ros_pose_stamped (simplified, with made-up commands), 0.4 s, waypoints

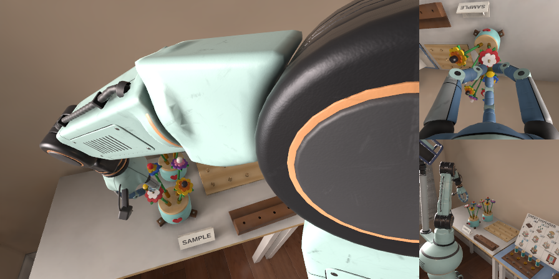R 357 271 1077, 19 -19 -96, 54 84 -6, 13, tips 0 -12 146, 13 8 146, -13 8 146. Base. Head -16 46. Camera 50 187 1533, 67 -19 -72, -28 -96 0
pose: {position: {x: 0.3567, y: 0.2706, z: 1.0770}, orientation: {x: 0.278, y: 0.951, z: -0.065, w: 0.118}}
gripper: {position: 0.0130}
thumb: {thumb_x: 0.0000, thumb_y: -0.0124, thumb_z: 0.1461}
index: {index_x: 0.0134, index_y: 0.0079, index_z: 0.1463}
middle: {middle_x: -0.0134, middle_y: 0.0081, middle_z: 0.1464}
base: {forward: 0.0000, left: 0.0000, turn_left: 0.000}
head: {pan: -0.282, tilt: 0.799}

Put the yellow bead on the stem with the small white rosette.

pose: {position: {x: 0.3571, y: 0.2648, z: 1.0581}, orientation: {x: 0.276, y: 0.952, z: -0.051, w: 0.122}}
gripper: {position: 0.0005}
thumb: {thumb_x: 0.0000, thumb_y: -0.0077, thumb_z: 0.1441}
index: {index_x: 0.0067, index_y: 0.0052, index_z: 0.1435}
middle: {middle_x: -0.0066, middle_y: 0.0050, middle_z: 0.1432}
base: {forward: 0.0001, left: 0.0000, turn_left: 0.000}
head: {pan: -0.282, tilt: 0.797}
